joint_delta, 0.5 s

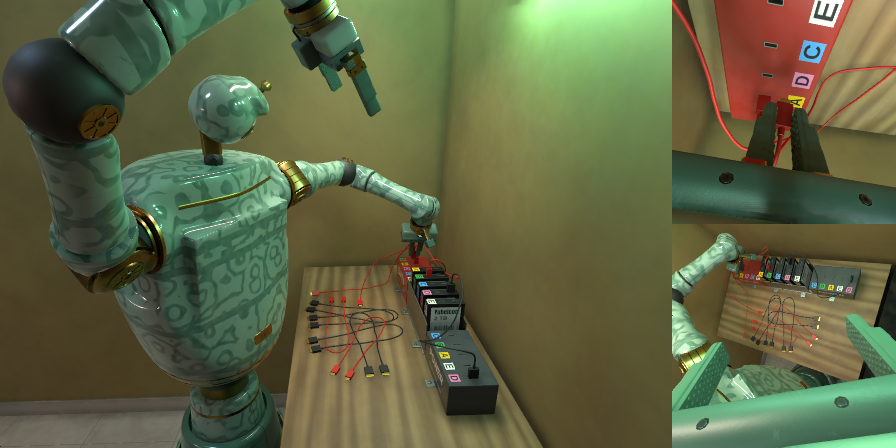R joints 149 23 -86 80 -66 94 -8, 366 21 690, 11 62 -78, 80 -52 -29, 110. L joints -42 85 30 96 98 -105 157, 300 638 154, -22 35 -91, -89 -45 4, 15. Torso joints 334. Base. Camera 645 -542 700, -46 82 -34, 88 48 -2

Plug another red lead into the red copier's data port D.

R499500500499500501499500 L444622413444476668519485 B500500500
